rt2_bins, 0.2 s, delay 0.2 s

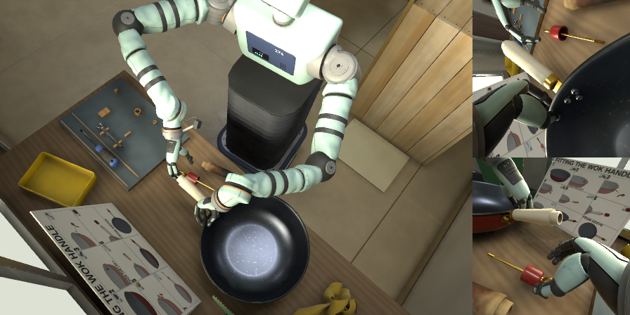R 591 -25 61, -5 49 -87, 99 10 -1, 48, tips 12 9 105, 18 69 105, 3 69 105. L 701 139 83, 46 28 -84, -11 96 26, 0, tips 13 -34 103, 18 -43 105, 3 -43 103. Base. Camera 905 305 1070, -39 -20 -90, -55 83 6

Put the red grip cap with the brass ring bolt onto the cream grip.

0 128 131 124 128 128 128 103 128 128 128 128 128 128 128 128 128 128 128 128 128 128 128 254 128 128 128 128 128 128 128 128 128 128 128 128
